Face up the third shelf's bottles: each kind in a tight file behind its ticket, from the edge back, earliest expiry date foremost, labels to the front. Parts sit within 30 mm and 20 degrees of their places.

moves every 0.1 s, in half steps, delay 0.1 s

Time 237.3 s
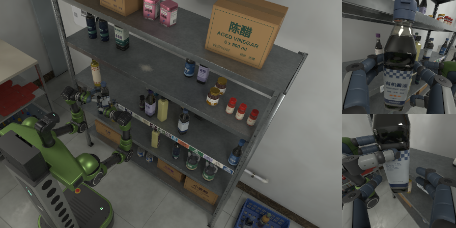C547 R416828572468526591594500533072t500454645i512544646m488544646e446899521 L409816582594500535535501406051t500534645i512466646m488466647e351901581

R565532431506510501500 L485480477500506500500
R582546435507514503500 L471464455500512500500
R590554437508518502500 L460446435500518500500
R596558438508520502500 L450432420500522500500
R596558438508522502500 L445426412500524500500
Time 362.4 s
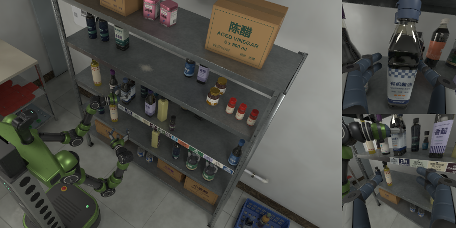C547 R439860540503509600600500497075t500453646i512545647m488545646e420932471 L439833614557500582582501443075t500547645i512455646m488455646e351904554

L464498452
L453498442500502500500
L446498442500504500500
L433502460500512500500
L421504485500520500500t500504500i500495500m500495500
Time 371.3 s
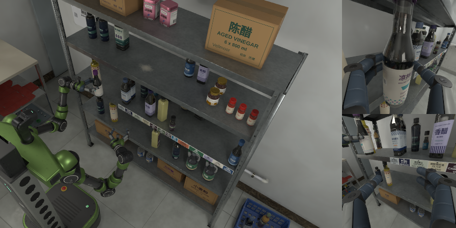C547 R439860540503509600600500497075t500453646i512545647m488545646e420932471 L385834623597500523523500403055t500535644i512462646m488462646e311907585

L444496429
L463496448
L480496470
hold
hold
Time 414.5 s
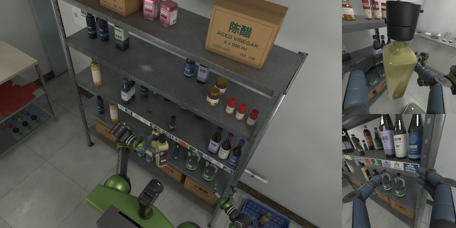C547 R607860445503509600600500497075t500453646i512545647m488545646e588932375 L507778452597526501501501400054t500533644i512461647m488462647e452837512

L482404409499544498500
L483410416499542498500
L487428432500534500500
L489446450500524500500
L494470473
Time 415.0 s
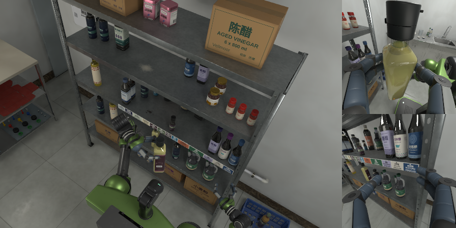C547 R607860445503509600600500497075t500453646i512545647m488545646e588932375 L503761435593526474473500404054t500533644i512462647m488462647e459821508

L496484486499506498500
hold
L497496499
hold
L497500499
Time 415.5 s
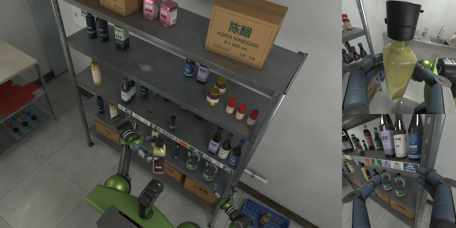C547 R607860445503509600600500497075t500453646i512545647m488545646e588932375 L503760433592526471470500404054t500533644i512462647m488462647e460820508

L493508507500496500500
L490522521500494500500
L481544544500488500500
L472566564500484500500
L466584580500480500500
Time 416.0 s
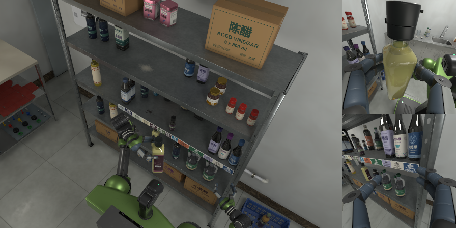C547 R607860445503509600600500497075t500453646i512545647m488545646e588932375 L502765438593526475475500403054t500533644i512462647m488462647e456824509

L461592587500478500500
L462596589503478501500
L464596588501478502500
L464596588501478502500
L464594588500478500500
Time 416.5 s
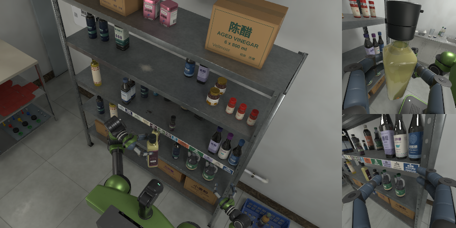C547 R607860445503509600600500497075t500453646i512545647m488545646e588932375 L494785458596526491490500400054t500533644i512462647m488462647e438848512

L464594588500478500500
L464594588501478502500
L465594590501478502500
L467594588501476502500
L469594587501474502500
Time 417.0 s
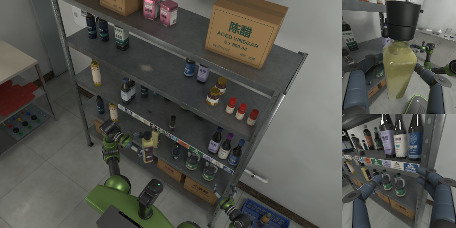C547 R607860445503509600600500497075t500453646i512545647m488545646e588932375 L486809480596526508508500400054t500533644i512462647m488462647e427879505

L471594588501474502500
L475596590501472502500
L478596591500470500500
L482594590500468500500
L482594590501466502500
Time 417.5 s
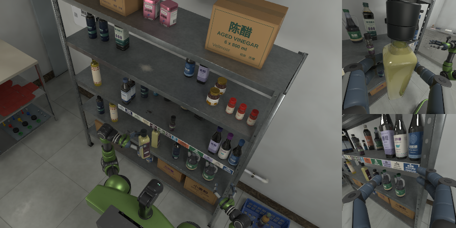C547 R607860445503509600600500497075t500453646i512545647m488545646e588932375 L481828498593525526526500404054t500533644i512462647m488462647e426897496

L481594589501468502500
L477594589501470502500
L472594590500474500500
L470592589500474500500
L467592588500476500500
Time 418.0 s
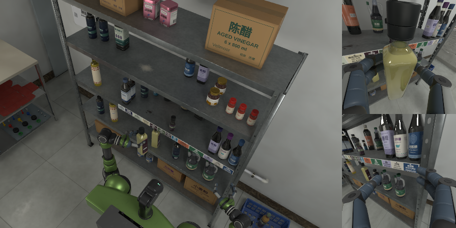C547 R607860445503509600600500497075t500453646i512545647m488545646e588932375 L477849519586525545547500412054t500533644i512462647m488462647e429914484

L466592587501476502500t500465488m500535488
L466594587501478502500
L466592587501478502500
L464592588500478500500
L464592588500478500500
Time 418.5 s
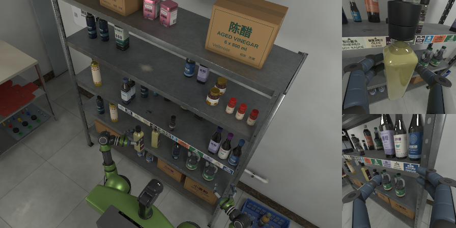C547 R607860445503509600600500497075t500453646i512545647m488545646e588932375 L468872541576526560562500422054t500534645i512462646m488463646e433926472

L461592587500480500500
L459590587501482502500
L456590586501484502500
L453588585501484502500
L453588585500484500500
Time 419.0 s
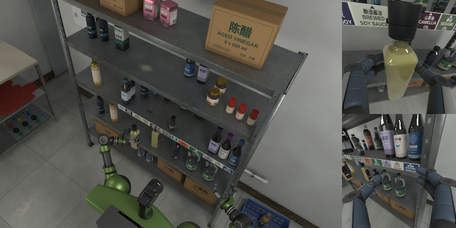C547 R607860445503509600600500497075t500453646i512545647m488545646e588932375 L461891558568526568571500429054t500534645i512463646m488463646e434928468

L456586586500484500500
L470578589500486500500
L488562591503488501500
L519538595503490501500
L545516595
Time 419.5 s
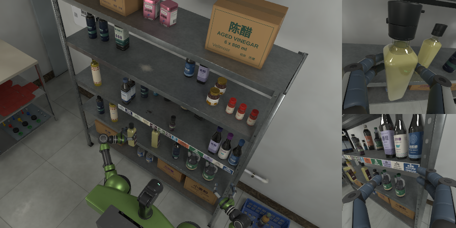C547 R606860445503509600600500497075t500453646i512545647m488545646e588932375 L454910578561526574577500436054t500534645i512463646m488464646e433926471

L560500588
L560492578
L553490563
L544490550
L534498538
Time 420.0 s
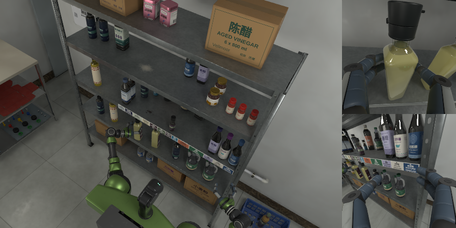C547 R606860445503509600600500497075t500453646i512545647m488545646e588932375 L465913597560526576578500438054t500534645i512463646m488464646e437917483

L525508527
L516512518
L510512508
L504506502
hold
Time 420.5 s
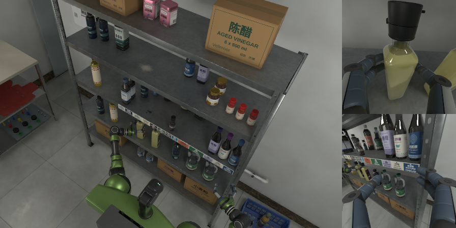C547 R606860445503509600600500497075t500453646i512545647m488545646e588932375 L469916601560525576579500438054t500534645i512463646m488464646e439915486

hold
L501502497t500471492i500527493m500526493
Lt500490499i500509499m500509499
Lt500501500i500499500m500499500
Lt500502500i500498500m500498500
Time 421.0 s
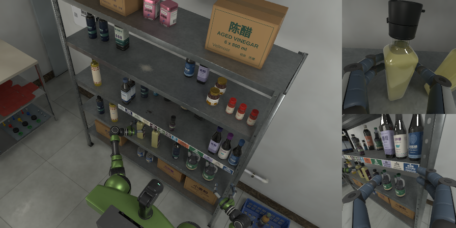C547 R607860445503509600600500497075t500453646i512545647m488545646e588932375 L469916601560525576579501438056t500535645i512462646m488463646e439915486

Lt500503500i500497500m500497500
L499500498t500503500i500497500m500497500
Lt500514500i500488500m500488500
Lt500514500i500489500m500490500
Lt500511500i500493500
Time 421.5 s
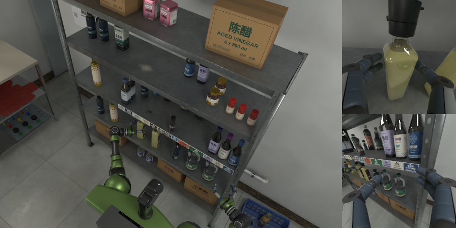C547 R607860445503509600600500497075t500453646i512545647m488545646e588932375 L469917601560526576579500438073t500544645i512454647m488455646e439915486

Lt500504500
hold
hold
hold
hold
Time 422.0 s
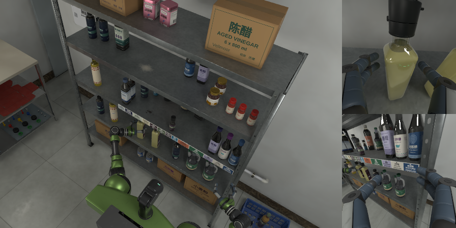C547 R607860445503509600600500497075t500453646i512545647m488545646e588932375 L469917601560526576579500438084t500551645i512449647m488450646e439915486

L502496499
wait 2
L497498492
L489498483
L478498469
L466496455
L456496440
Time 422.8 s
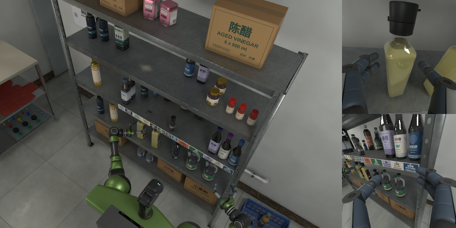C547 R607860445503509600600500497075t500453646i512545647m488545646e588932375 L467916598560526576579500438084t500551645i512449647m488450646e438916484

L448496431
L441496424
L443496423
L452496433
L466498451498502501500
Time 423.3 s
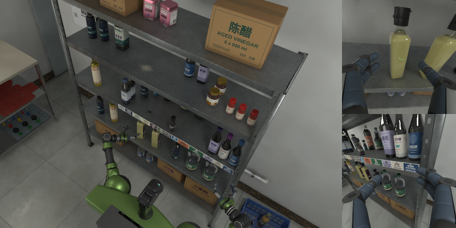C547 R607860445503509600600500497075t500453646i512545647m488545646e588932375 L456916584559526576579500438084t500551645i512449647m488450646e435924474

L481498474
L492498488
hold
hold
hold
B500504500
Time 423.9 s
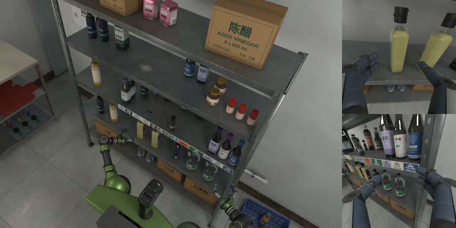C547 R607860445503509600600500497075t500453646i512545647m488545646e588932375 L452916579560527576578500438084t500551645i512449647m488450646e433927471

B500515499
B501531498
B501546497
B501556497
B501560497
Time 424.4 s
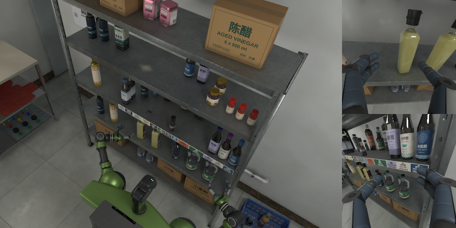C547 R596860452504509600600500496075t500453646i512545647m488545646e579932381 L443916587560527575578500437084t500551645i512449647m488450646e425927477

B501557497
B501548498
B501534498
B501517499
hold
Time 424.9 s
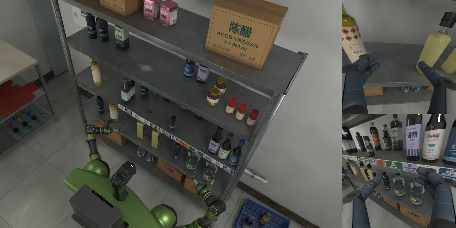C547 R576859465505509599600500495075t500453646i512545647m488545646e557932395 L423916602561526575577500437084t500551645i512449647m488450646e404927492

hold
hold
hold
hold
hold
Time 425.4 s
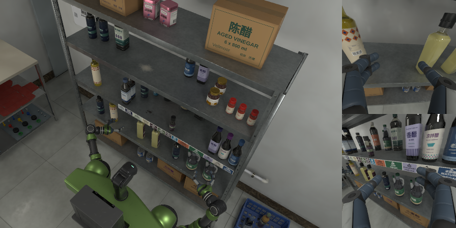C547 R576860465505509600600500495075t500453646i512545647m488545646e557932395 L424916601561527575577500437084t500551645i512449647m488450646e404927493

hold
hold
L509488492500502500500t500506500i500495500m500494500
L518474483t500514500i500487500m500486500
L533450470498506501500t500513500
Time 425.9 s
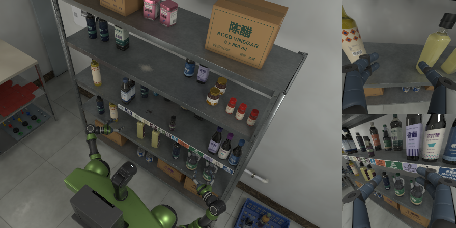C547 R576860465505509600600500495075t500453646i512545647m488545646e557932395 L425915601561527574577500436089t500554646i512447647m488448646e403927493

L549430458498508501500
L561414447498510501500m500497500
L566408441498512501500
L568402440498512501500
L568402440499512503500
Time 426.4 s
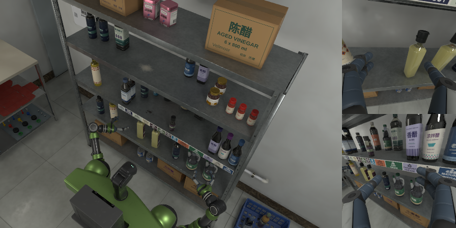C547 R576860465505509600600500495075t500453646i512545647m488545646e557932395 L437898590566529569572500431111t500565646i512437647m488437646e407927493

L568400440499512503500
L570402439498512501500
L568400440498512501500
L570402439498514501500
L568402440498514501500
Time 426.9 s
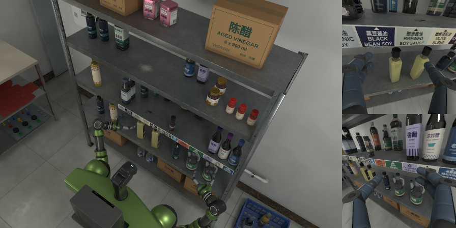C547 R576860465505509600600500495075t500453646i512545647m488545646e557932395 L451879579570531564567500426111t500565646i512437647m488437646e410925497

L570402439498514501500
L568402440498512501500
L568402440498512501500
L569402441498512501500
L571406445499512503500
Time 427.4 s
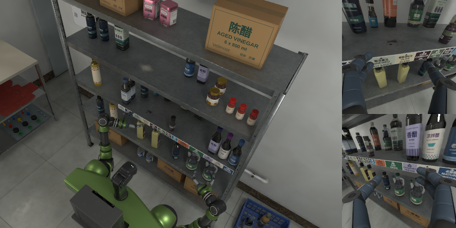C547 R576860465505509600600500495075t500453646i512545647m488545646e557932395 L467856565576533556560500420111t500565646i512437647m488437646e417915509

L578418462499510503500
L584434485498508501500
L593458517
L601478543
L606492561
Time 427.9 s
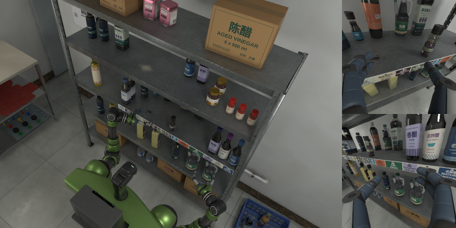C547 R576860465505509600600500495075t500453646i512545647m488545646e557932395 L483844562578535552555500417111t500565646i512437647m488437646e426906517

L609496569
L608498572
L608500572
L608500572
L608500572
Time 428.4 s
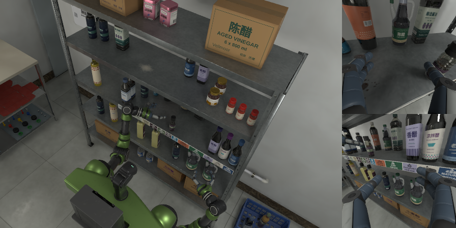C547 R576860465505509600600500495075t500453646i512545647m488545646e557932395 L507844577578535551555499416111t500565646i512437647m488437646e441899520

L605498569
L597498565
L575500551
L552500535
L528500520
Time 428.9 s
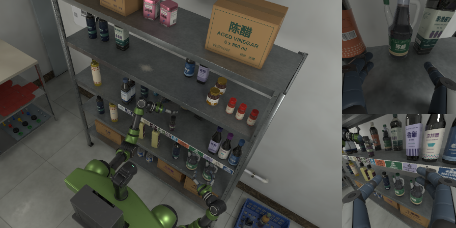C547 R577860465505509600600500495075t500453646i512545647m488545646e557932395 L528844590578535551555500416111t500565646i512437647m488437646e452888522

hold
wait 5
L497500499
hold
hold
L505498504
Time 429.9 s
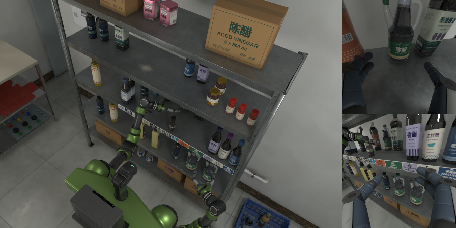C547 R576860465505509600600500495075t500453646i512545647m488545646e557932395 L530844592578534552555500417111t500565646i512437647m488437646e454886522

L517498510
L534498523
L549498530
L557498534501502502500
L557498534
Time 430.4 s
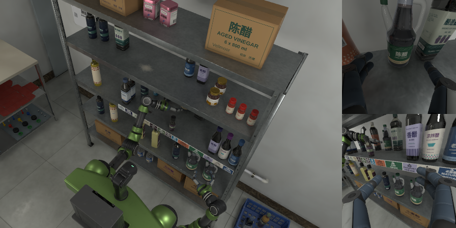C547 R576860465505509600600500495075t500453646i512545647m488545646e557932395 L536844597578534552555500417111t500565646i512437647m488437646e456883523

L550498531
L545498528
L541498525
L538498525
L537498526
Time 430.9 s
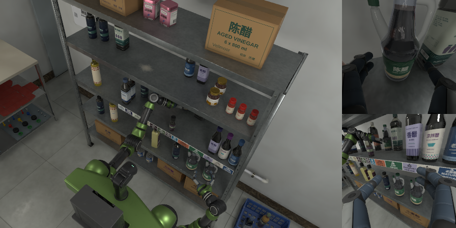C547 R577860465505509600600500495075t500453646i512545647m488545646e557932395 L547844603579535551554500416111t500565646i512437647m488437646e461872524

L534498523
L528498517
L519498511
L509498506
hold
